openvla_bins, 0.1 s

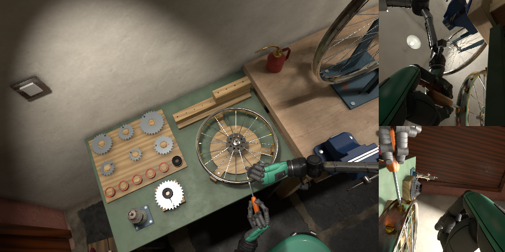R 219 156 1038, -71 -26 66, -67 56 -50, 0, tips 21 44 80, 17 48 125, 6 44 75, -10 40 66, -23 39 60. L 251 296 1075, -22 -96 18, -79 29 55, 11, tips 14 -32 124, 23 -59 125, 6 -57 125, -10 -43 56, -22 -42 50. Base. Camera 1181, -11 -39 -91

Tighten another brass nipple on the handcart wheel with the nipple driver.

128 128 128 128 128 128 0 128 128 128 128 128 128 128 128 128 128 128 128 128 128 128 128 128 128 118 92 135 0 128 128 128 128 128 128 128 128 128 128 128 128 128 128 128 128 128 128
